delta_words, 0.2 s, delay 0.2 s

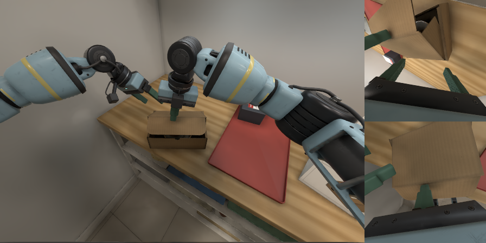R -31 317 340, -19 98 1, 98 19 -2, 0. L -119 312 431, 56 81 18, -75 40 53, 98. Base. Head 0 45. Camera 493, 0 71 71, 100 0 0

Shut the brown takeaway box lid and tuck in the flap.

R right 1 down 2 away 1 open 1 L right 60 down 30 away 28 tipnear 7 cw 10 tipright 3 open 12 B500500500
